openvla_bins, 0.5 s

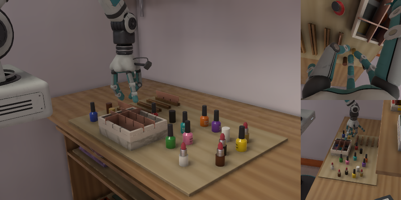R -88 -17 1095, 0 96 27, -100 1 -3, 17, tips 0 -17 147, 112 -37 129, 10 13 147, -10 13 147, -113 -36 129. Base. Camera 1270, -5 -95 -30

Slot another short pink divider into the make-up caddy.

128 124 160 127 59 107 29 128 128 128 128 128 128 128 128 128 128 128 128 128 128 128 128 128 128
